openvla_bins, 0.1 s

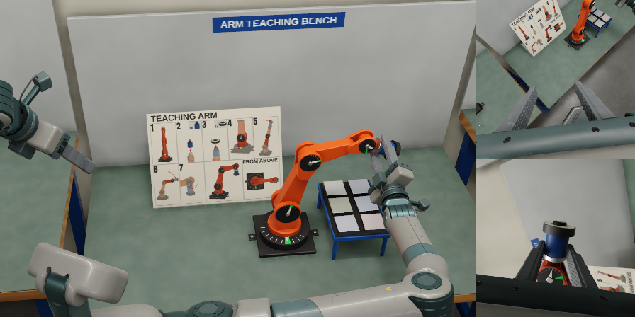R 391 -34 1747, -4 -72 70, -45 64 63, 43. L -331 1 1258, 27 35 90, 86 33 -39, 76. Base. Camera 2114, 1 -77 -64

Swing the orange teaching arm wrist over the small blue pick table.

127 130 129 127 119 139 66 128 128 128 128 128 128 152 128 128 128
